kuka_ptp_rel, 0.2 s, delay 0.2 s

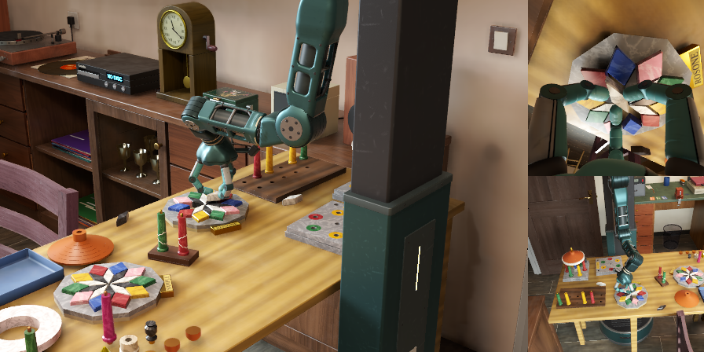R joints -12 2 92 -40 -94 -91, 397 -3 881, 0 0 -100, -19 98 0, 22, tips 0 -19 136, 17 10 136, -17 10 136. Torso joints 834. Base. Camera -837 1210 1615, 62 -69 -37, -75 -67 0

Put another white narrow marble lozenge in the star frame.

PTP_REL {A1 -0.21, A2 -0.03, A3 -1.14, A4 0.02, A5 1.04, A6 0.58}
GRIP(7.4)
